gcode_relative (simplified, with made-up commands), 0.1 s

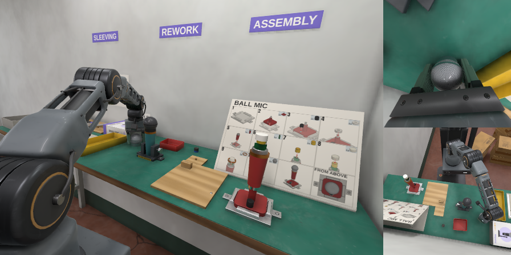R 626 217 26, 1 0 -100, -70 72 0, 56. Base. Camera -63 -305 319, 92 31 -25, 34 -94 7

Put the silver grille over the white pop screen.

G91 G1 X-0.6 Y-1.4 Z16.0 A0.0 B0.0 C0.0 S46.2
